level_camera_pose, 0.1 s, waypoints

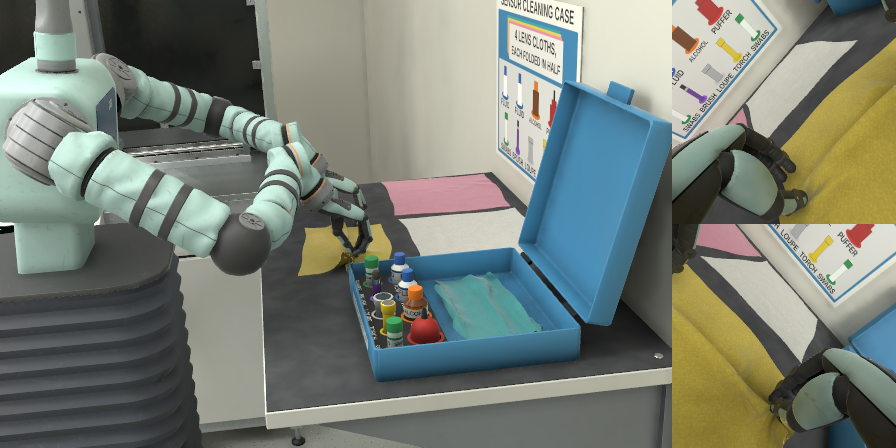R -7 561 1393, 2 100 0, 100 -2 8, 0, tips 13 40 102, 18 45 104, 5 46 104. L -14 568 1575, 5 100 0, -100 5 -8, 19, tips 13 -23 105, 18 -55 105, 3 -55 106. Base. Camera 591, -2 34 94, 100 7 0
R498640598502600500600498508000t500500500i500500500m500500500 L496642644505600500400505492019t500500500i500500500m500500500 B500500500

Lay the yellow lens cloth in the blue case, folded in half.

R498640598503600500600497508000t504525485i499482490m499490495 L496640644505600500400505492026t500503500i500497500m500497500
